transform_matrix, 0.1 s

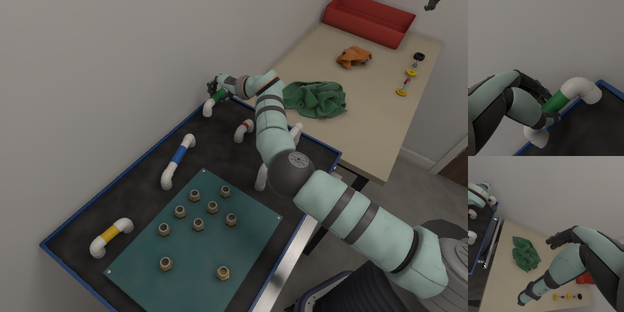R 434 5 403, 0 -1 -100, 100 0 0, 81, tips 13 -10 103, 18 89 104, 3 90 105. L 757 339 53, 35 21 -91, -78 -47 -41, 18, tips 13 -23 105, 18 -53 105, 3 -53 105. Base. Camera 129 637 645, 53 -32 -79, -44 -90 7
right matrix: -0.002 1.000 -0.004 0.434 1.000 0.002 -0.006 0.005 -0.006 -0.004 -1.000 0.403; gripper: 0.081; thumb: 0.013 -0.010 0.103; index: 0.018 0.089 0.104; middle: 0.003 0.090 0.105
left matrix: 0.520 -0.779 0.351 0.757 -0.854 -0.474 0.214 0.339 0.000 -0.411 -0.912 0.053; gripper: 0.018; thumb: 0.013 -0.023 0.105; index: 0.018 -0.053 0.105; middle: 0.003 -0.053 0.105
base: 0.000 0.000 0.000

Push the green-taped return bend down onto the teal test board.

right matrix: -0.002 1.000 -0.004 0.433 1.000 0.002 -0.007 0.005 -0.007 -0.004 -1.000 0.403
left matrix: 0.520 -0.779 0.351 0.727 -0.854 -0.474 0.213 0.359 0.000 -0.410 -0.912 0.092; gripper: 0.003; thumb: 0.013 -0.028 0.104; index: 0.018 -0.050 0.104; middle: 0.004 -0.052 0.105
